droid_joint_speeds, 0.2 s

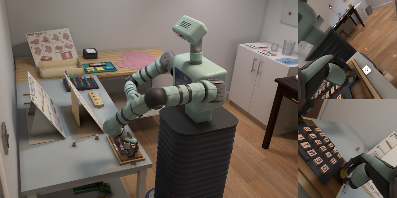R joints 43 41 -60 122 49 -104 106, 421 -97 43, 0 0 -100, 100 8 0, 10, tips 3 29 102, 21 53 105, 3 50 104. L joints 101 28 -125 75 -55 83 15, 420 108 43, 0 0 -100, 100 6 0, 11, tips 23 -31 102, 18 -54 105, 4 -54 104. Torso joints 248. Base. Camera 849 1285 970, -36 -82 -44, -93 37 5

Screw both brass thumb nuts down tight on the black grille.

[-0.18, -0.43, 0.21, -0.14, 0.17, -1.01, 0.98, 1.00, -0.010, 0.000, -0.006, 0.002, 0.007, 0.001, 0.000, 0.000, 0.000, 0.07, -0.27, -0.08, -0.13, -0.36, 0.36, -0.70, 1.00, -0.016, 0.004, 0.008, 0.005, -0.002, 0.005, 0.000, 0.000, 0.000, 0.001, 0.000, 0.000, 0.00]
